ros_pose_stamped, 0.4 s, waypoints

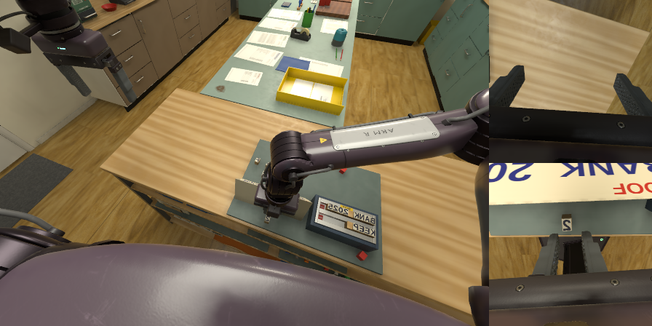R 331 -32 103, 0 -1 -100, -10 -99 1, 27. L 433 400 396, 0 0 -100, 0 100 0, 110. Base. Camera 126 17 662, 54 10 -83, 19 -98 0
right_pose: {position: {x: 0.3305, y: -0.0319, z: 0.1028}, orientation: {x: 0.999, y: -0.050, z: -0.001, w: 0.004}}
right_gripper: {position: 0.0267}
left_pose: {position: {x: 0.4335, y: 0.4002, z: 0.3957}, orientation: {x: 0.000, y: -1.000, z: 0.001, w: 0.001}}
left_gripper: {position: 0.1100}
base: {forward: 0.0000, left: 0.0000, turn_left: 0.000}

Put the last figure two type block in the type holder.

right_pose: {position: {x: 0.3288, y: -0.0264, z: 0.0381}, orientation: {x: 0.997, y: -0.076, z: -0.003, w: 0.002}}
left_pose: {position: {x: 0.4325, y: 0.3987, z: 0.3966}, orientation: {x: 0.000, y: -1.000, z: 0.001, w: 0.001}}
base: {forward: 0.0001, left: -0.0001, turn_left: 0.000}
